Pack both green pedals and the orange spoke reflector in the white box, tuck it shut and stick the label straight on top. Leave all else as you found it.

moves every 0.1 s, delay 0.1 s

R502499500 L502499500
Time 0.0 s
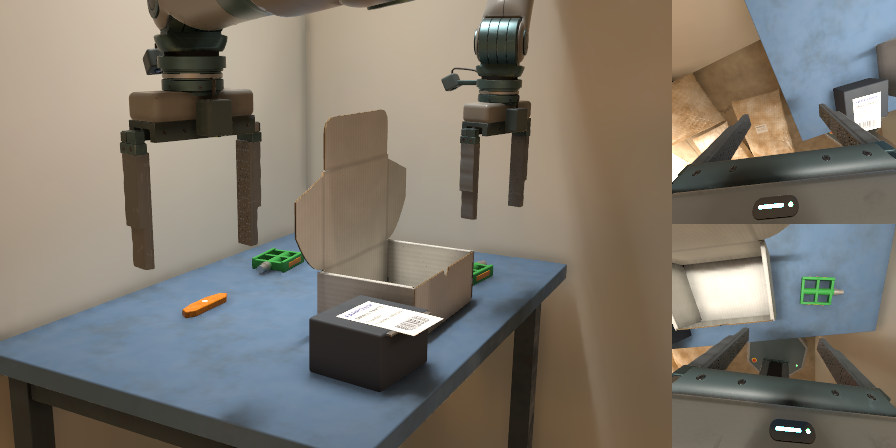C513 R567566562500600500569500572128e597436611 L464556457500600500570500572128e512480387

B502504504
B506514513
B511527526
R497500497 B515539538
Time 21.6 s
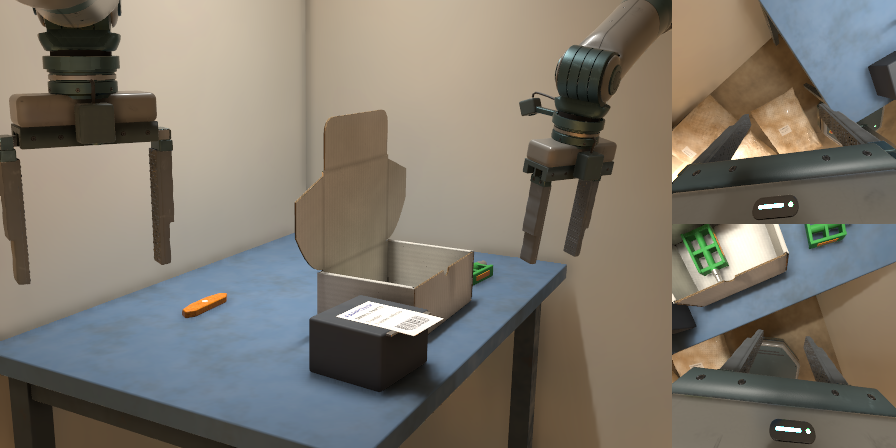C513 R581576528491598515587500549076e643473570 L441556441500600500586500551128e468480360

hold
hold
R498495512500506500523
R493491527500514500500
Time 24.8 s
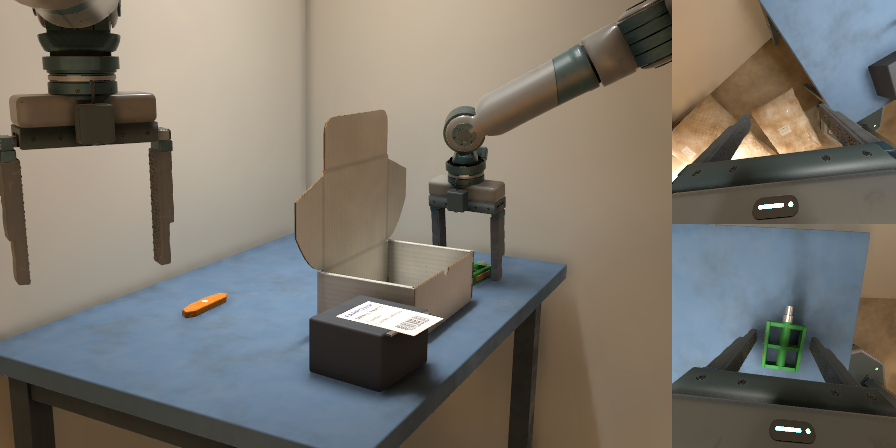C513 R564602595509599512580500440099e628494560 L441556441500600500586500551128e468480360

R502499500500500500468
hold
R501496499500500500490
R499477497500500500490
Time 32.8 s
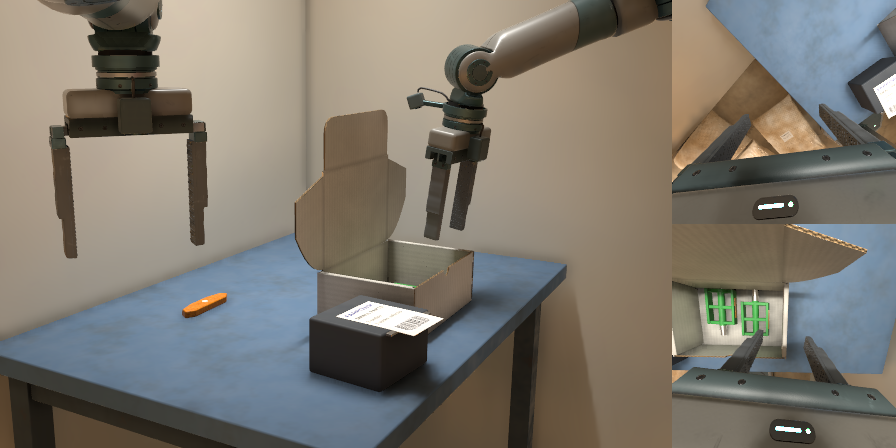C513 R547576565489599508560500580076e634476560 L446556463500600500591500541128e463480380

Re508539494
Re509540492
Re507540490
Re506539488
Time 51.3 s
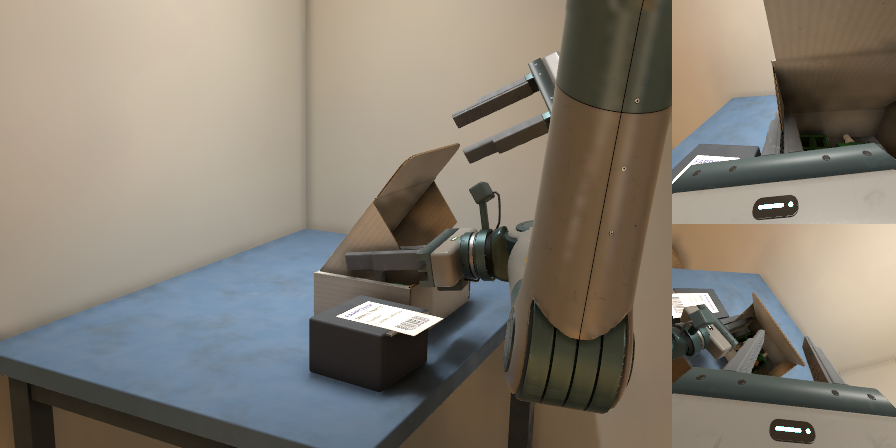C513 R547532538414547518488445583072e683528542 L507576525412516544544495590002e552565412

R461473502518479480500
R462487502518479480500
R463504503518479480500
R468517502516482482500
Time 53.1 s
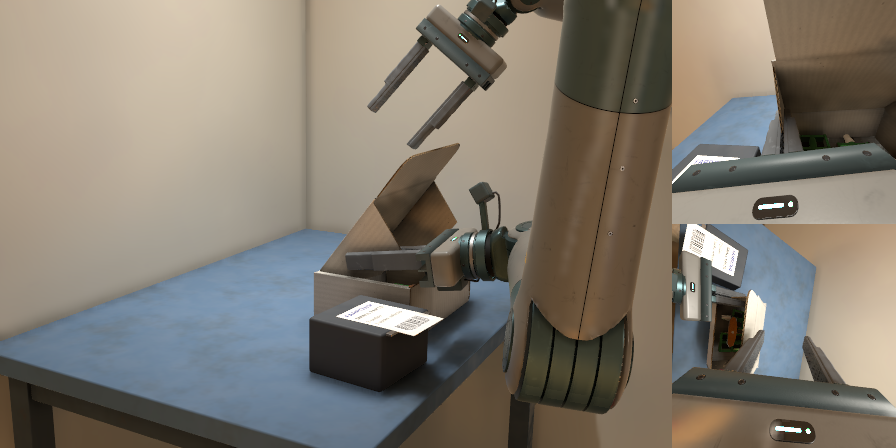C513 R523530540436576507432439540072e646491560 L507577525412516545544495589002e552565411

R528535483494501490500
R522536487493501488500
R514538492492500487500
R508540495493500487500
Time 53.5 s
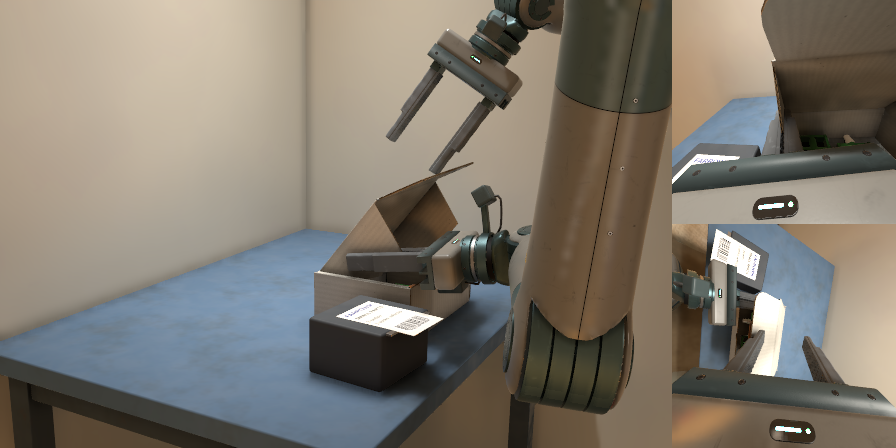C513 R530541535444583503426449544071e648494559 L507577525412514545544494589002e552565411

R501539499495500491500
R497535501
R497524501
L499499500499499498518
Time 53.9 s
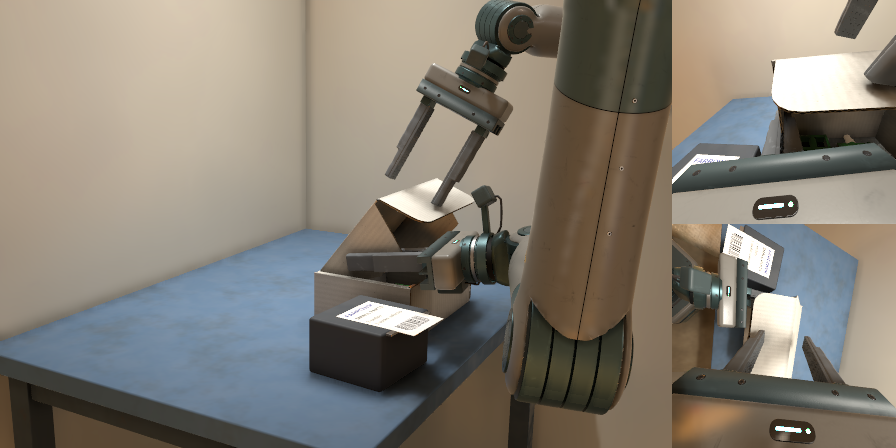C513 R530554535453588498422459547071e645498557 L507577525412514545545495589002e552565411

R500504500 L499499500499499499500
hold
hold
L502499499
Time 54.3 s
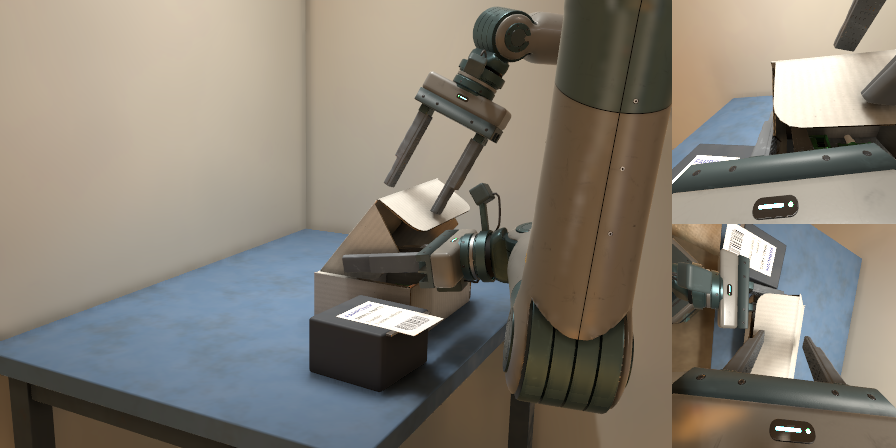C513 R530556535453588497421460547072e644499556 L507577525412515544544495590020e552565412

L509498495
L520496490
R500500500 L536493483
L548490477
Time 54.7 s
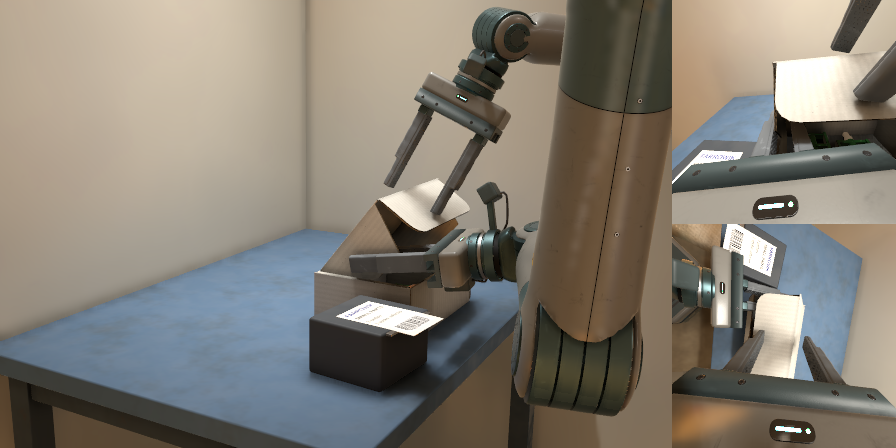C513 R530556535453588497421460547072e644499556 L511576523412516544544495590020e554565410

L556490472
L553490471500501500500e529499478
L530494472498506500500e502497468
L501498474496513500500
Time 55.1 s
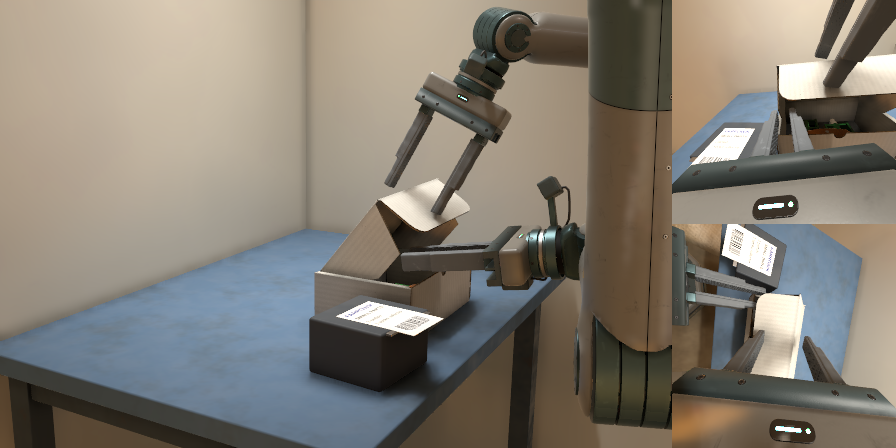C513 R530556535453588497421460547072e644499556 L529573514412517545545495589020e565565403

L480501474495517500500
L472503477495518499500
L466506495497513499500
L460510515
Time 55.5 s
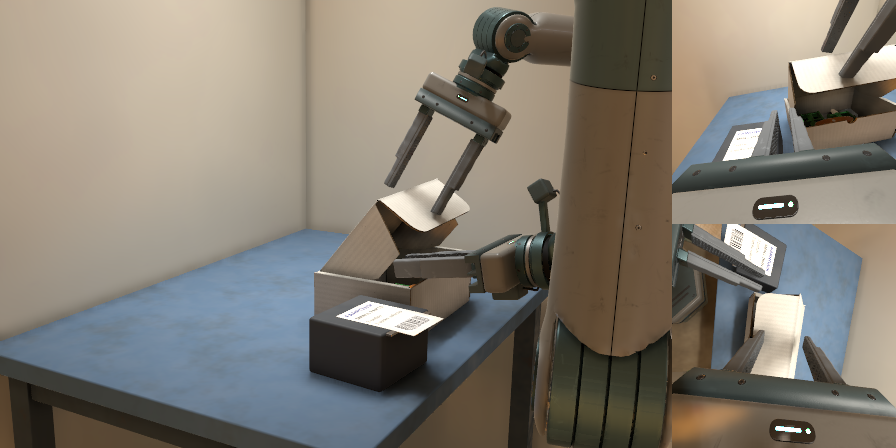C513 R530556535453588498421460547072e644499556 L523573506423520560561500579020e552562386

L460511529e469500523
L465510530e477502527
L477510520e485501520
R499501501 L489511510
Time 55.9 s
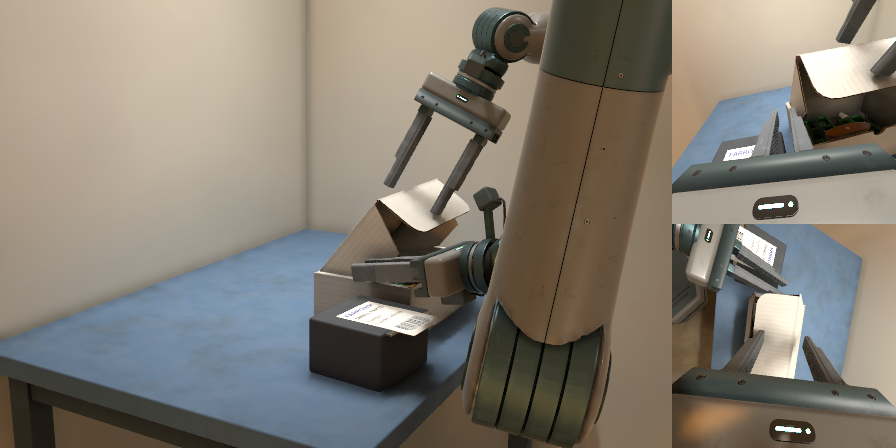C513 R530556535453588497421460547072e644499556 L510577515425521562564500577020e539561390

R495506503 L498509502
R491512505501500500488
R492518505
R495520503
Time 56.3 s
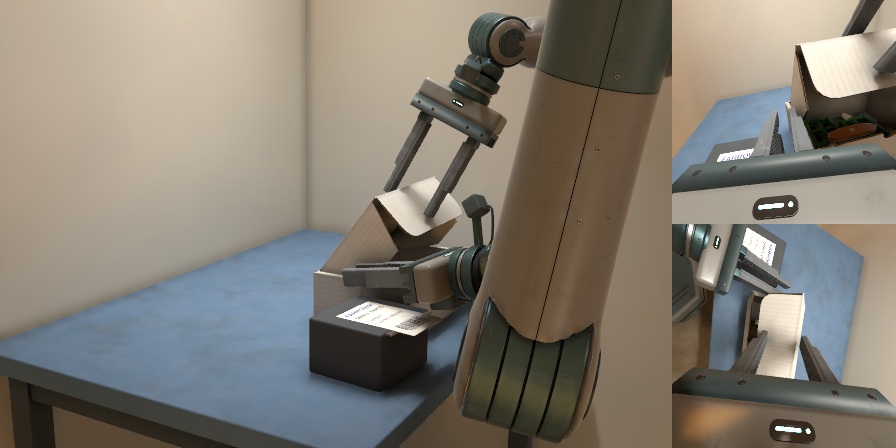C513 R529558536454589498421460547060e643500556 L508579516424520562564500577020e538561392

R500524500500500501500
R502525499
R503522498
R503517498
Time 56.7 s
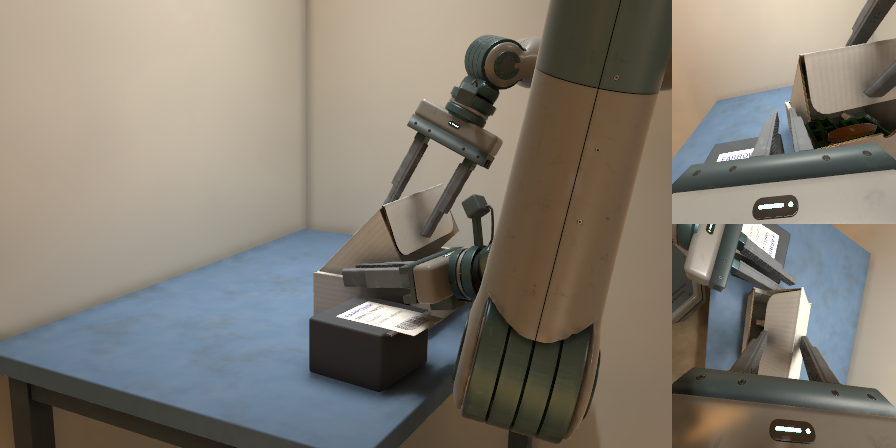C513 R528566536453588497421460547061e643504554 L508580516424520562564499577020e538561392

R502510499500500500497
R501506500500500500508
hold
R500502500
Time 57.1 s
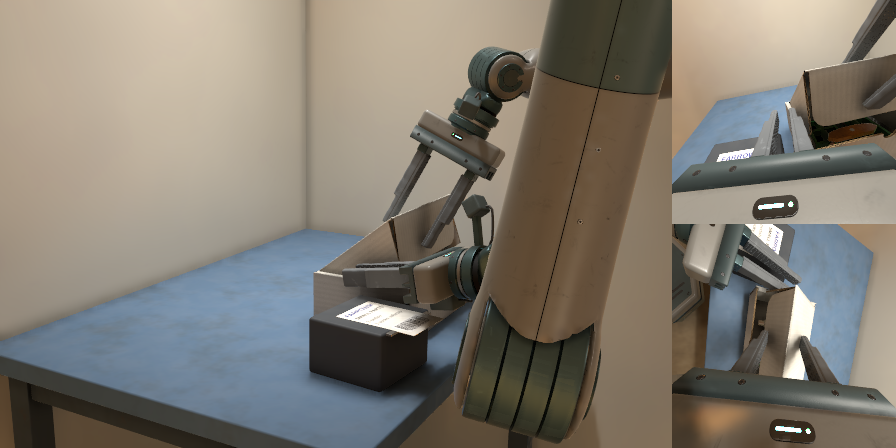C513 R529570536453588498421459546060e644507553 L508580516424520562564499577020e538561392

hold
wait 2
R501506500
R502511499
R503516498
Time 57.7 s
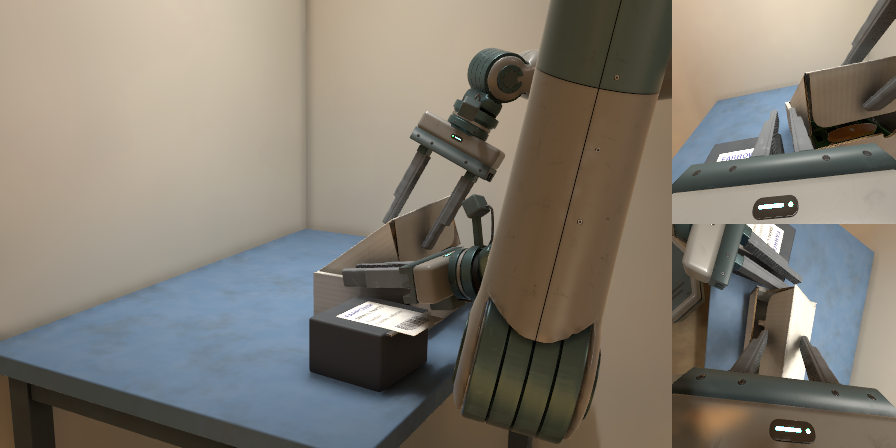C513 R529570536453588498421459546060e644507553 L508580516424520563564499577020e538561392

R505517497
R514511492
R523505487500500499504
R526507485
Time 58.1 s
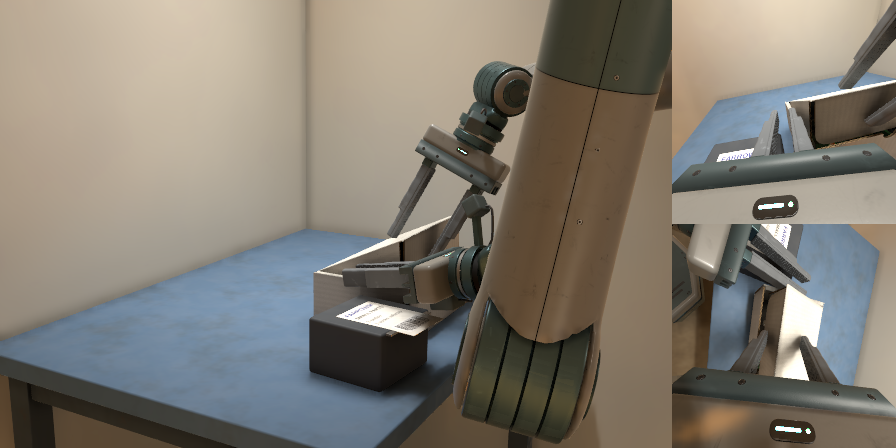C513 R532575534453588498422459546063e646510552 L508580516425520563564499577020e538561392

R522514488 L502501498
R515522491 L502493490
R509525495 L505485479497500501508
R504522497 L511480469491502507500
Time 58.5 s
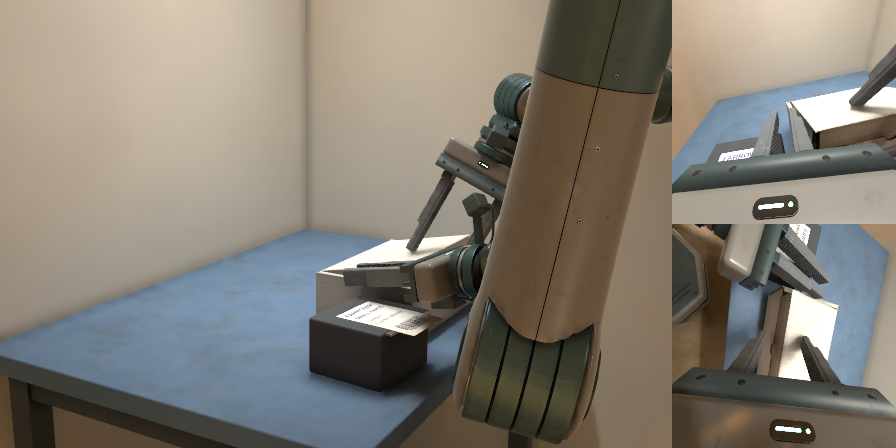C513 R538580530453588498421459546064e652513551 L508579515425521562564500577020e538561391

R502517498 L519482463483503513500e498493475
R502510498 L525488463477504519500
R501502499 L528492464474505521500
R501489499 L529495467473505522500
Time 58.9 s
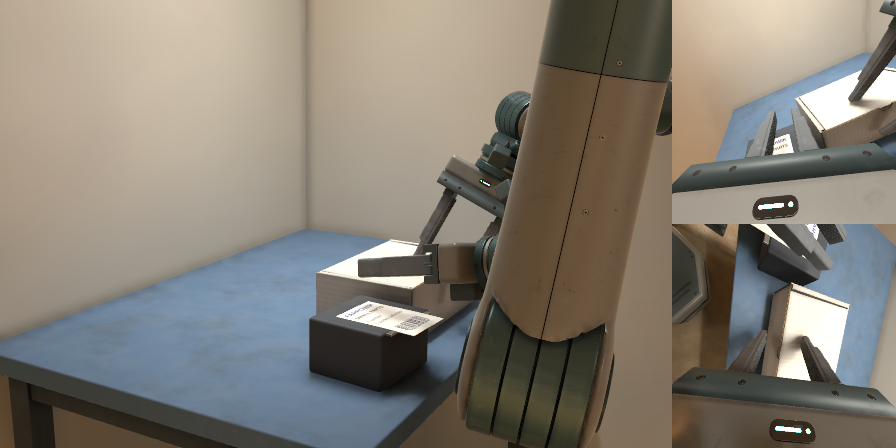C513 R539585530453588498421459546065e653517549 L515573503424522561565525572028e537558382

R501476501 L530496469473505522500
R500463510501501499500 L530496470473505522500e510497486
R499460522502501498500 L530496471473505521500e510497487
R497469540505502496500 L528498471473505521500
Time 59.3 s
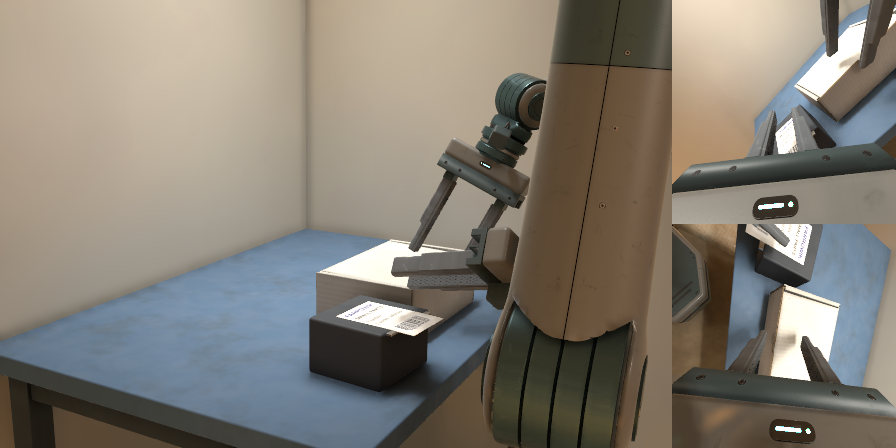C513 R539577532454589499421460547064e653513551 L525572491422521559557563552028e541557375

R495481556507503495460 L526502472474505521500
R494491566508504494460e485472510 L523507473474505522500
R494494570508505494460 L519513475473505522500
R495494571508505494476 L513521476473505521500
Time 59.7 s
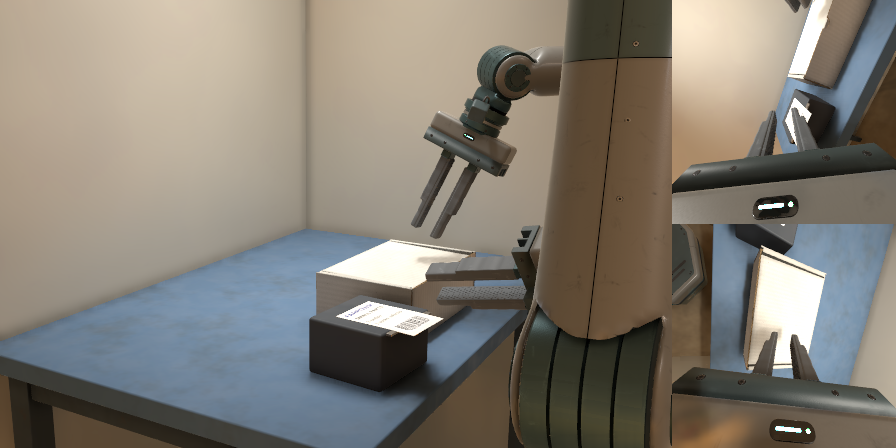C513 R537571551460591507420461546021e649504556 L533573482421519558539589524028e544555370

R495494568508505494500 L509528478474505520500
R496495554507504495500 L504526483480504516500e497497496
R498496538506502497500 L502520488486503512500
R499498519504501498500 L501510493492502506500
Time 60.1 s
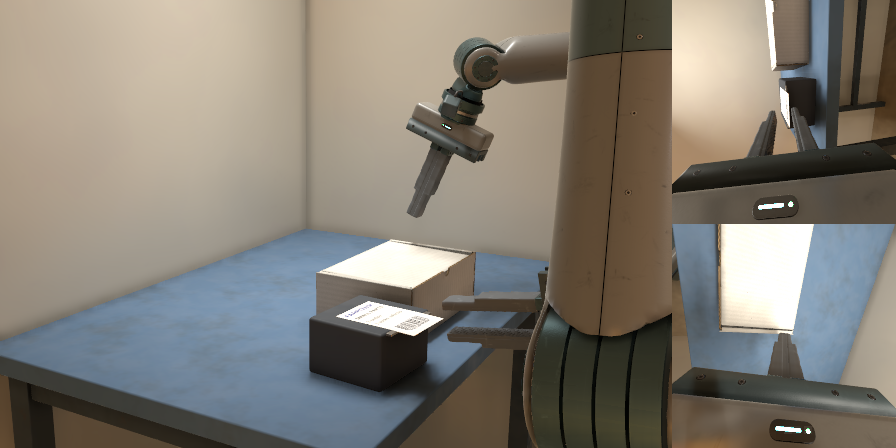C513 R535569574467593517420463547000e643496557 L536582475420517557518598495028e546554366

hold
R501498501 L501500499499500500500
L501500500
hold
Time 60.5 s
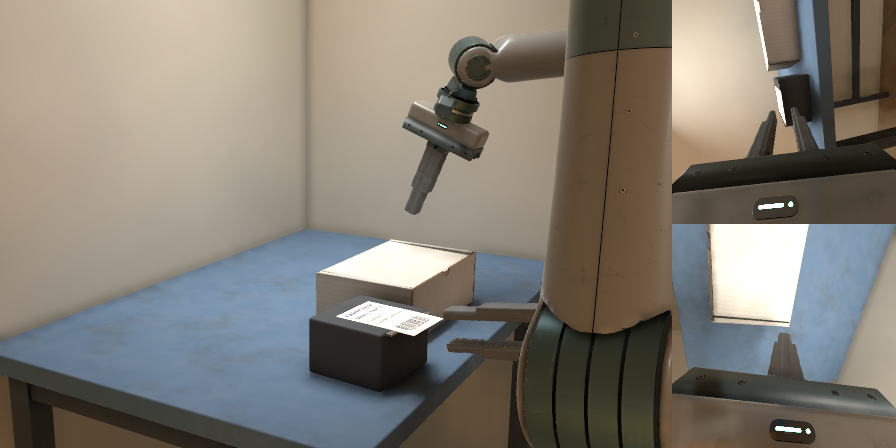C513 R535569577468593519420463547000e641495557 L536584474420517557514598490028e545553366

hold
hold
hold
L500500499
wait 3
L491499506
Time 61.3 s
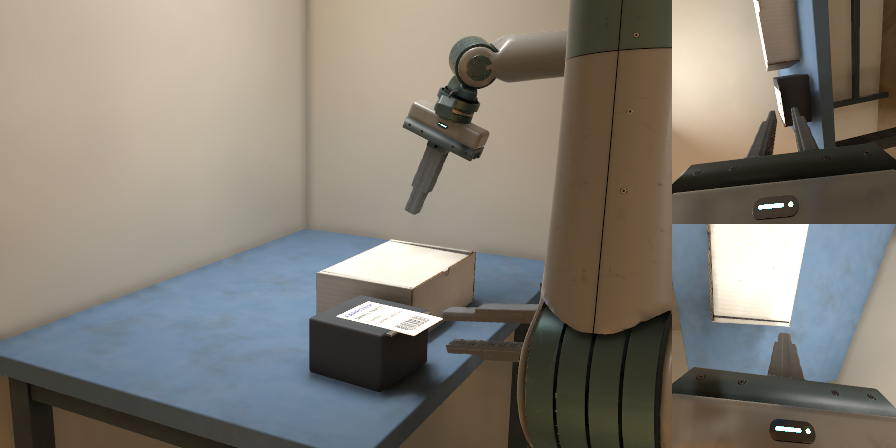C513 R535569577468593519420463547000e641495557 L536584474420517557514598490028e545554366

L482499513
L475499518
L477499517500500500492
L485498511
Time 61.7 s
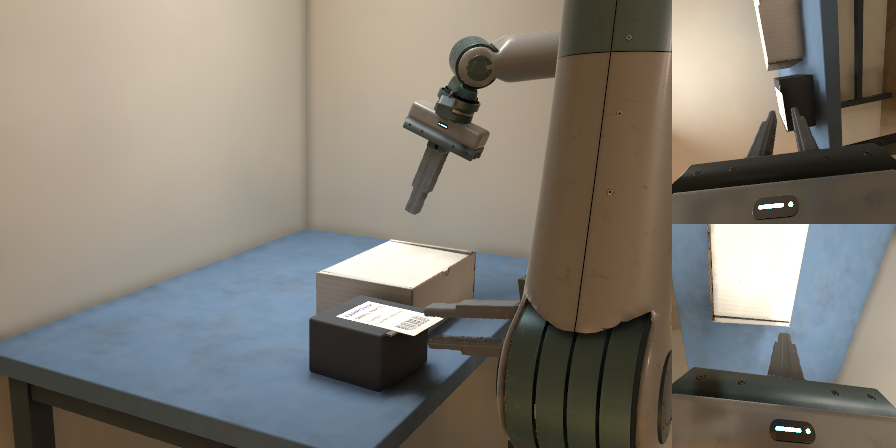C513 R535569577468593519420463547000e641495557 L530584478420517557514599490027e542554368

hold
hold
hold
L501499499500500500480
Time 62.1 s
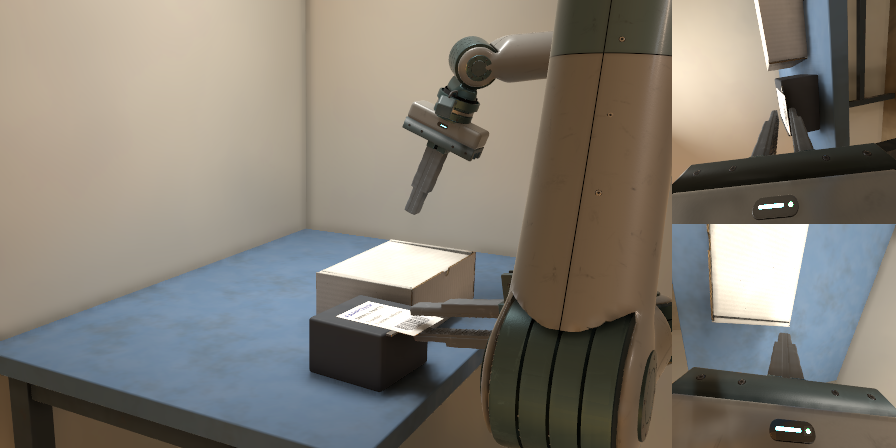C513 R535569577468593519420463547000e641495557 L527584480420517557514598490020e540554370

hold
L502497499
L505486496
L509473493e500498494
